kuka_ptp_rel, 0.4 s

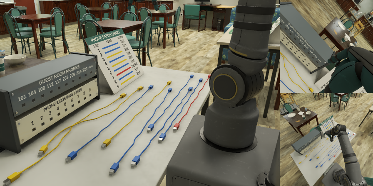R joints 25 -11 -12 91 21 70 -39, 388 -170 1249, 0 0 -100, 100 0 0, 61, tips 13 -11 103, 13 89 104, 5 36 63. Torso joints 570. Base. Camera 39 632 1312, 38 -84 -39, -91 -41 0

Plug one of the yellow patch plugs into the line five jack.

PTP_REL {A1 -3.77, A2 10.61, A3 3.72, A4 0.72, A5 1.89, A6 -7.92, A7 0.59}
GRIP(60.4)
